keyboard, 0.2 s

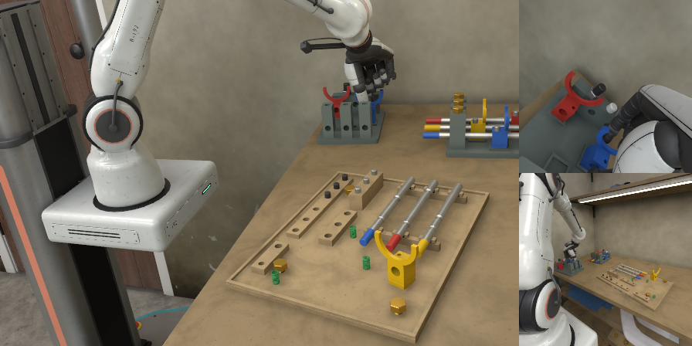R 216 482 1349, 13 99 -3, 29 -1 96, 25, tips 21 35 177, 21 99 179, 9 62 105, -14 57 93, -30 55 85. Base. Camera 541, -6 42 90, 99 13 0

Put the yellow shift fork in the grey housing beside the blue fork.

> r12 x1
